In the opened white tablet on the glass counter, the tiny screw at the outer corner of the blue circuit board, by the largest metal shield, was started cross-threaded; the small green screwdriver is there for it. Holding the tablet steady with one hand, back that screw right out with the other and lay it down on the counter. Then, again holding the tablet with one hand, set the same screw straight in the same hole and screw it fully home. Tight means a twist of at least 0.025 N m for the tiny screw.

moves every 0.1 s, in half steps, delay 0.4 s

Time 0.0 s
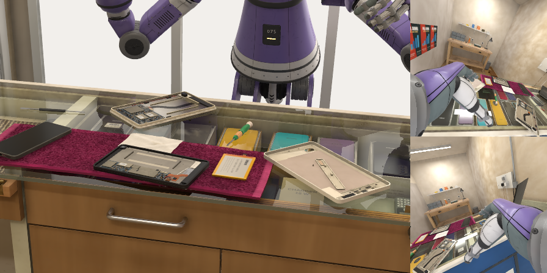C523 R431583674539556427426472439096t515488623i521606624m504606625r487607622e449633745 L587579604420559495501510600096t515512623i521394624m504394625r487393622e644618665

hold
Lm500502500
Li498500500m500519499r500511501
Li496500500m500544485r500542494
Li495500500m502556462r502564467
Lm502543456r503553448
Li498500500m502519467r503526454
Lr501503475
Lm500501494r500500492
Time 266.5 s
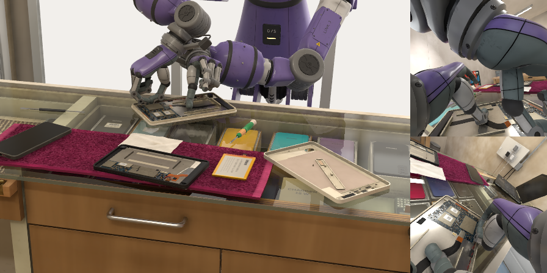C523 R469636609494600497409493458000t518541606i519552608m507544567r490541559e449567677 L497625597489557419458571556048t513497619i515411624m506456574r490460566e566630664

hold
hold
Lt496509499
Rm500500501r500500501 Lt496512499
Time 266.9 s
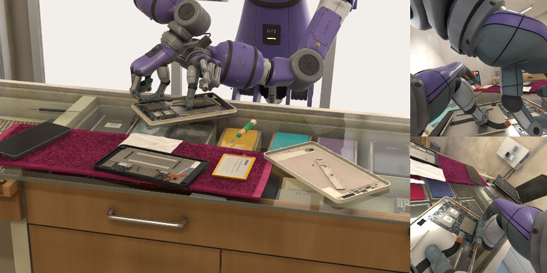C523 R469635609494600497409493458000t517541606i519552608m507544567r490541559e449566677 L497625597489557419458571556048t513497619i515411624m506456574r490460566e566630664

Lt496509499
hold
R500500500500502500500 Lt496511498
R500500500500510500500t500501500i500500499m499500502r500500502 Lt496508498
R500500500500516500500t500499500i500502500m499501503r500499504
R500502498500520500500t500497501i499504501m499501504r500499505 Lt496509499
R500500498500520500500m500501503r500499504
R502500500500514500500i500502500 Lt496511499
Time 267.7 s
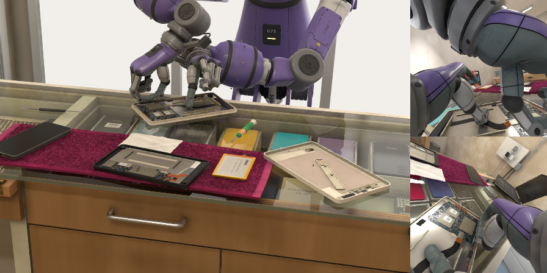C523 R469635609494600497409493459000t517541606i519552608m507544567r490541560e449566677 L497625597489557419458571556049t513497620i515411624m506456574r490460566e565630664

Rm500500502 Lt496510498
Lt496508498
Lt496510498
Rm500499501 Lt496511499
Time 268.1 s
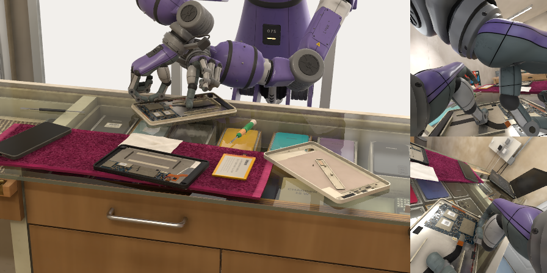C523 R469635609494600498405493471000t517539606i519556608m506545571r490540565e451567675 L497625597489557419458571556049t513497620i515411624m506456574r490460566e565630664

Lt496508499
Rm500499501
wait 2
R498502498 Lt496512498
R498504498 Lt496509499
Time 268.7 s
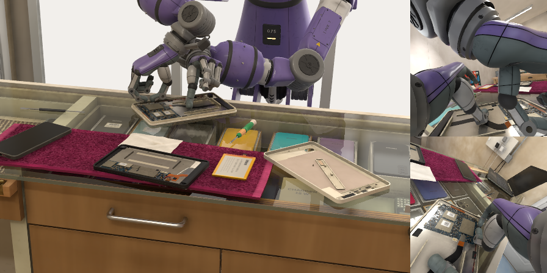C523 R469635610494600498404493473000t517538607i519557608m506543574r490540566e452567674 L497625597489557419458571556048t513497620i515411624m506456574r490460566e565630664

R500506500 Lt496512498
R500506500 Lt496511498
Lt496510498
Lt496511498
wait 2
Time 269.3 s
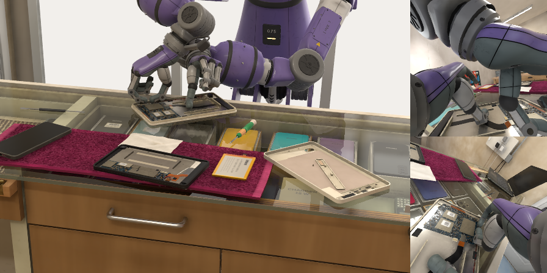C523 R469636610494600498404493473000t517538607i519557608m506543574r490540566e452567674 L498625597489557419458571556049t513497620i515411624m506456574r490460566e565630664

hold
hold
R500502498
R500504498
hold
R500504500
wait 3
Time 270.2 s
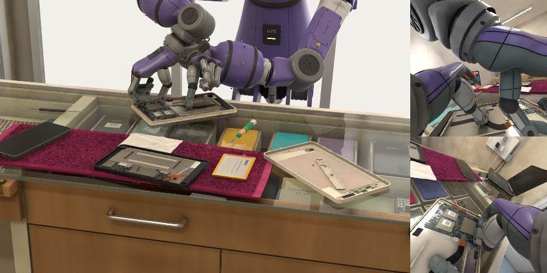C523 R469636609494600498404493473000t517538606i519556608m506543574r490540566e452568674 L498625597489557419458571556049t513498620i515411624m506456574r490460566e566630664

hold
Ri499500500
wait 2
R498504500t500504500i500495500
hold
Rt500504500
Rt500500499i500499500
Rt501503498i501497498m500500498r500500498
Rm500500497r500500497
Rm500500497
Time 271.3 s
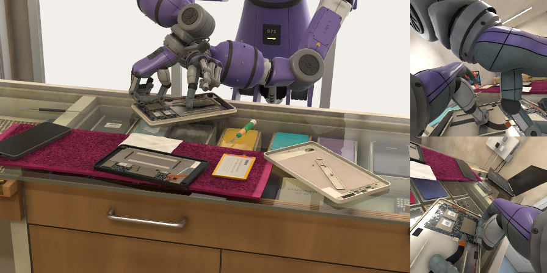C523 R469636609494600498404493473000t517540606i519554608m506543574r490540566e452568674 L498625597489557419458571556049t513498620i515411624m506456574r490460566e566630664

Rm500500497r500500497
Rm500500497r500500497
Rm500500497
Rm500500497r500500497
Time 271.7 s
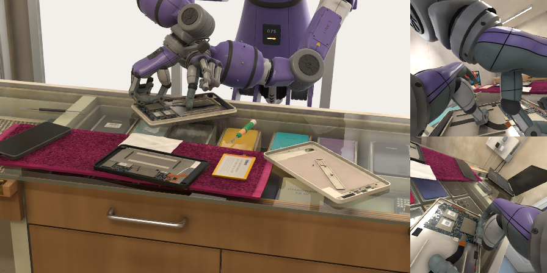C523 R469636609494600498404493473000t518540606i519553608m506543572r490540564e452568674 L498625597489557419458571556049t513498620i515411624m506456574r490460566e566630664

hold
Rm500500497r500501498
hold
hold
Rm500501499r500501499
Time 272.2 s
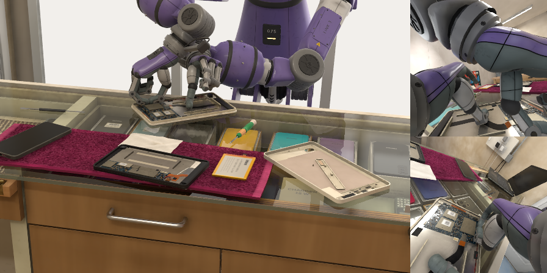C523 R469636609494600498404493473000t518540606i519553608m506543567r490540560e452568674 L498625597489557419458571556049t513498620i515411624m506456574r490460566e566630664

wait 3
R500502500
R500500500
hold
R500498498
R500496498
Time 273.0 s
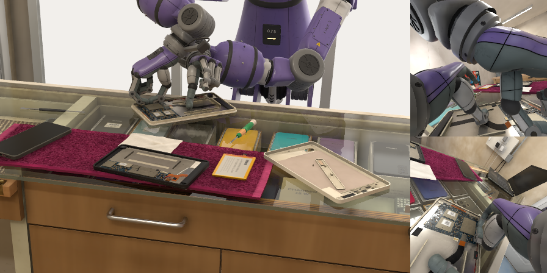C523 R469636609494600498404493473000t518540606i519554608m506544564r490542557e452568674 L498625597489557419458571556049t513498620i515411624m506456574r490460566e566630664

R500496498
R500496500i500497499r500501500
R498494500
R498494500
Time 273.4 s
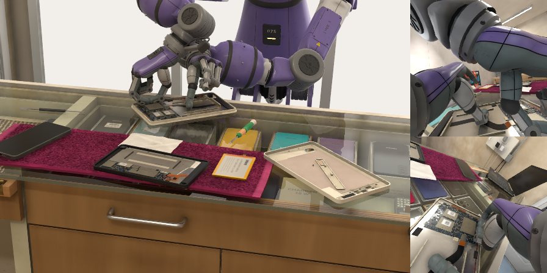C523 R469636609494600498404493473000t518541606i519553607m506544564r490542557e452568674 L498625597489557419458571556049t513498620i515411624m506456574r490460566e566630664

Rt500503499
R500498500
hold
Rt500502499i500498499
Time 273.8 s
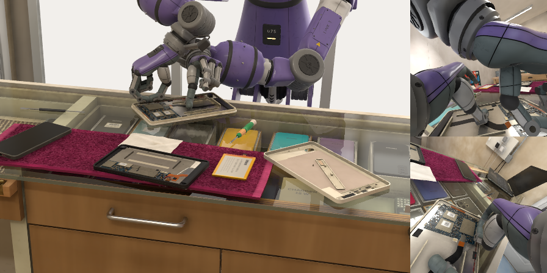C523 R469635609494600498404493473000t518541606i519552607m506544564r490543557e452567674 L498625597489557419458571556049t513498620i515411624m506456574r490460566e566630664

Rm500500502r500499501
Rr500499502
Rm500500503
Rr500499502
R500502498t500501499i500499499
Rt500500499i500500499m500500502r500499502
R502504496t500498500i500502500m500501503r500499504
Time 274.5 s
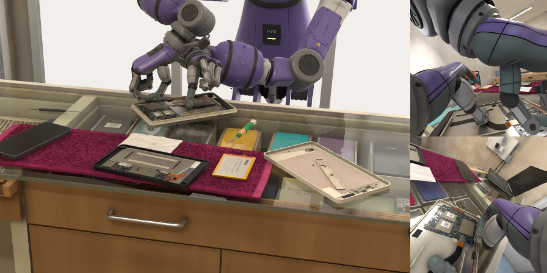C523 R469634610494600498404493473000t517541606i519553608m506544566r490542559e452567674 L498625597489557419458571556049t513498620i515411624m506456574r490460566e566630664

R502504496t500497500i499504500m500501504r500499506
R500504498
Rm500500502
Rm500500502
hold
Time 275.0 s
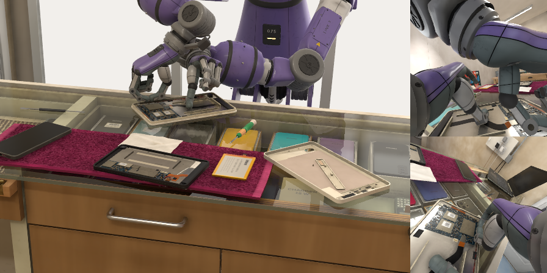C523 R470635609494600498404493473000t517540606i519554607m506544569r490540562e452567674 L498625597489557419458571556049t513498620i515411624m506456574r490460566e566630664

hold
Rm500499501
hold
Rm500499501
hold
Rm500500501
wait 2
R500504500
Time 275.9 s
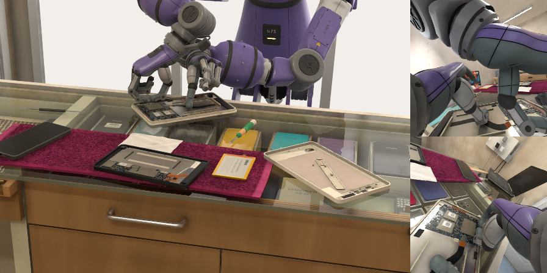C523 R470635609494600498404493473000t517538606i518557608m507544574r490540566e452567674 L498625597489557419458571556049t513498620i515411624m506456574r490460566e566630664

R500506500
R500506498
R500504498
R500504500
hold
Rt500500501
hold
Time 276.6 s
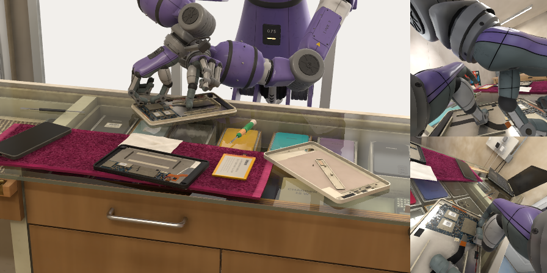C523 R470636609494600498404493473000t517538606i518557608m507544574r490540566e452568674 L498625597489557419458571556049t513498620i515411624m506456574r490460566e566630664

hold
Rt500499501
hold
R498504500
Rt500498501
Rt500498502
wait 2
Rt499503501i500496501
Ri500496500
Rt500504500i501496500
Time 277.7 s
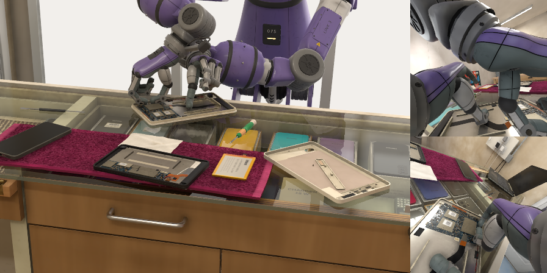C523 R470636609494600498404493473000t518538606i518557608m507544574r490540566e452568674 L498625597489557419458571556049t513498620i515411624m506456574r490460566e566630664

Rt500499500i500499499
Rt501501498i501497498m500500499r500500499
Rt501503498i501496498m500500497r500500497
hold
Rm500500497r500500497
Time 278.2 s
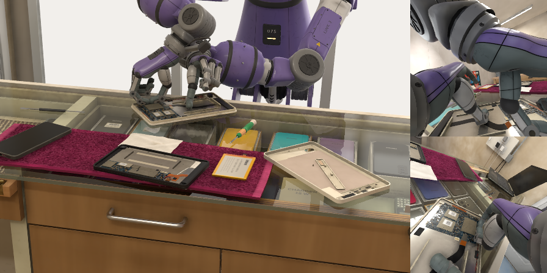C523 R470636609494600498404493473000t517541607i519554608m507544574r490540566e452568674 L498625597489557419458571556049t513498620i515411624m506456574r490460566e565630664

Rm500500497r500500497
Ri500496498m500500497
Rm500500497r500500497
hold
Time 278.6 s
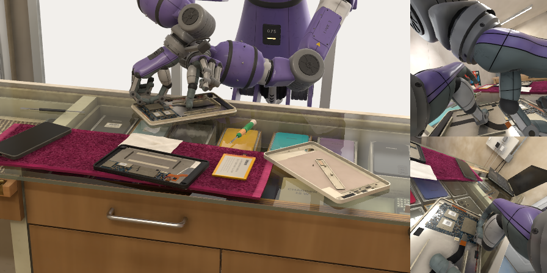C523 R470636609494600498404493473000t518540606i520554608m507544572r490540564e452568674 L498625597489557419458571556049t513498620i515411624m506456574r490460566e566630664

Rm500500497r500501498
hold
hold
Rm500501498r500501498
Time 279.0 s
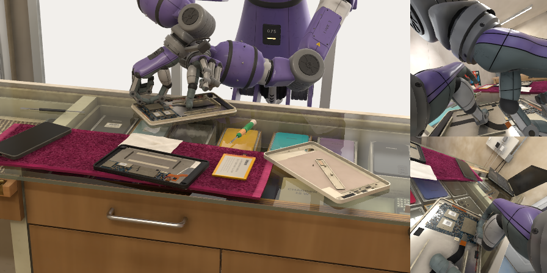C523 R470636609494600498404493473000t518540606i519553608m507544568r490540560e452568674 L498625597489557419458571556049t513498620i515411624m506456574r490460566e566630664

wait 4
R500500498
R500498498
hold
R500498500t500502499i500497499m500500501r500500501
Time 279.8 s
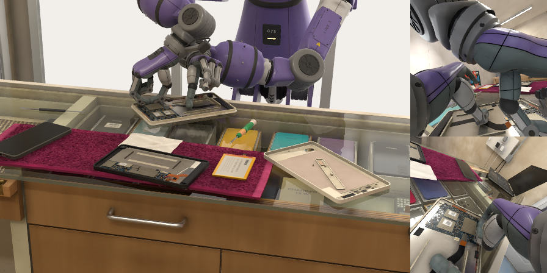C523 R470636609494600498404493473000t518540606i519553608m507545564r490542557e452568674 L498625597489557419458571556049t513498620i515411624m506456574r490460566e566630664

R498496500i500498499m500499502r500500502
Rm500499503
R500496498r500500502
hold
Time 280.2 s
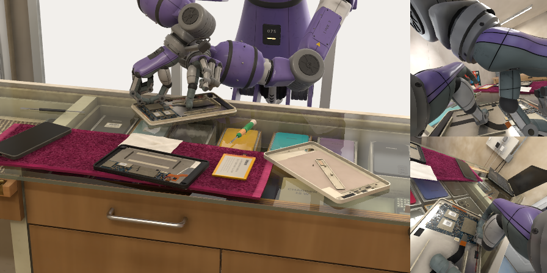C523 R470636609494600498404493473000t518540606i519553608m507545564r490542557e452568674 L498625597489557419458571556049t513498620i515411624m506456574r490460566e566630664

R500498500
R498500500
hold
hold
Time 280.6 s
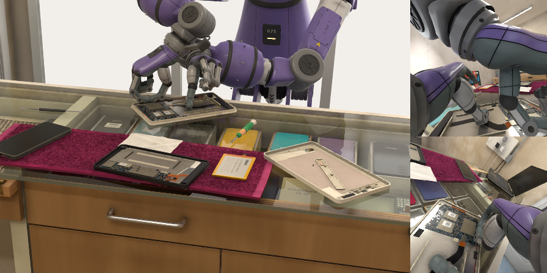C523 R470635609494600498404493473000t517540606i519553608m507544567r490542559e452568674 L498625597489557419458571556049t513498620i515411624m506456574r490460566e566630664

hold
R500498500
R500494500
R500488500
R500482502e500486502
R500476504e500480504
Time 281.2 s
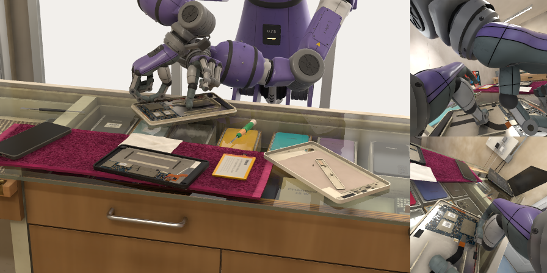C523 R470635609494600498404493473000t517540606i519553608m507544567r490542560e452567674 L498625597489557419458571556049t513498620i515411624m506456574r490460566e566630664

R500474506
R500468506
R502468508
R502464510
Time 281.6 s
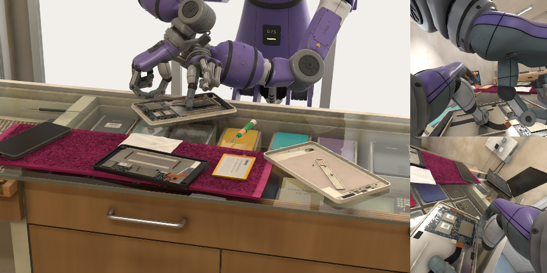C523 R470632610494600498404493473000t517540606i519553608m507544567r490542560e452566674 L498625597489557419458571556049t513497620i515411624m506456574r490460566e565630664

R502464512
R500466514
R500466514
R502470514
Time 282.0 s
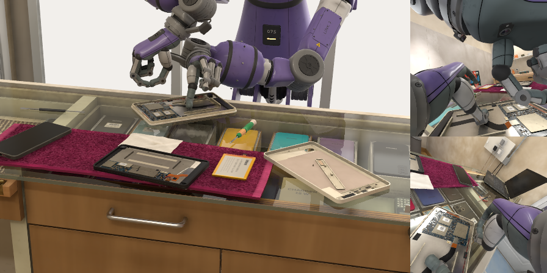C523 R470625611494600498404493473000t517540606i519553608m507544567r490542560e451562676 L498625597489557419458571556050t513498620i515411624m506456574r490460566e565630664

R502474514
R502484512
R500494510
R500500506
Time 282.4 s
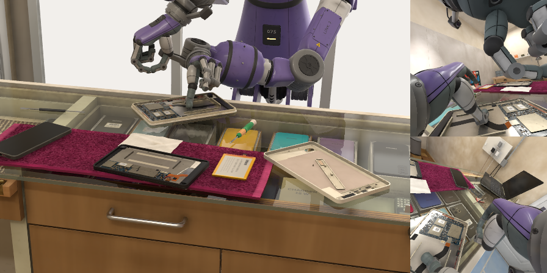C523 R470618614494600498404493473000t517540606i519553608m507544567r490542560e450559678 L498625597489557419458571556050t513498620i515411624m506456574r490460566e565630664

R500502504
hold
hold
R500500500
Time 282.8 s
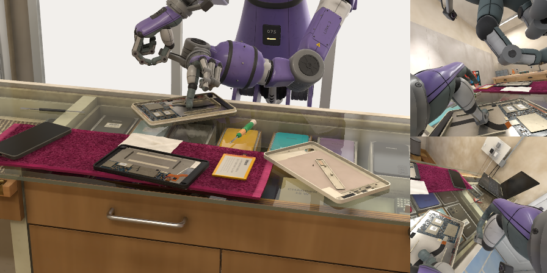C523 R471615617494600498404493473000t517540606i519553608m507544567r490542560e448557680 L498625597489557419458571556050t513498620i515411624m506456574r490460566e565630664

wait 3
R500502500500512500500e510494492
R500502500500526500500e522486484
R500500498500532500500e530478480
R500500498500532500500e532478480
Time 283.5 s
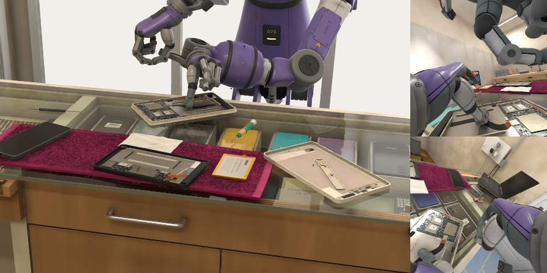C523 R471615617494600498404493473000t517540606i519553608m507544567r490542560e448557680 L498625597489557419458571556050t513498620i515411624m506456574r490460566e565630664

R500500500500532500500e532478482
R500500500502532500500
R500498498500532500500e528490482
R500502498500532500500e530486484
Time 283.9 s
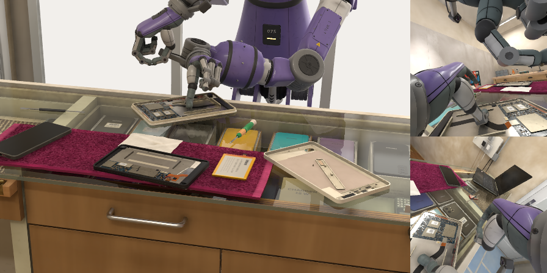C523 R471615617493600499401493487000t517540606i519553608m507544567r490542560e452555678 L498625597489557419458571556050t513498620i515411624m506456574r490460566e565630664

R500500500500532500500
R500500500502532500500
R500500500500530500500
R500502498500528500500e520502486
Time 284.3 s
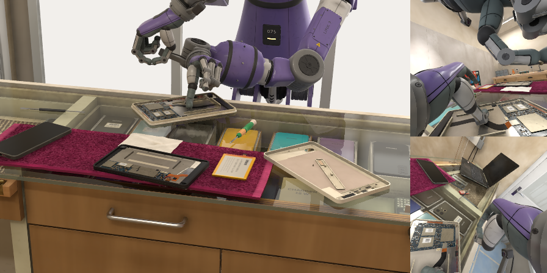C523 R471615617493600501401493511000t517540606i519553608m507544567r490542560e458552674 L498625597489557419458571556050t513498620i515411624m506456574r490460566e565630664

R500502500500518500500
hold
hold
hold
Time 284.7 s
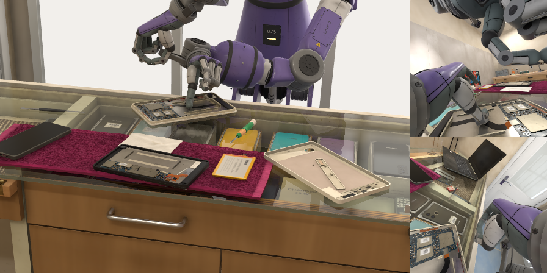C523 R471615618494600502406493533000t517540606i519553608m507544567r490542560e462552671 L498625597489557419458571556049t513498620i515411624m506456574r490460566e565630664

R500500498
hold
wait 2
R496506498502498500500
R492512496506494500500i501497498m500500501
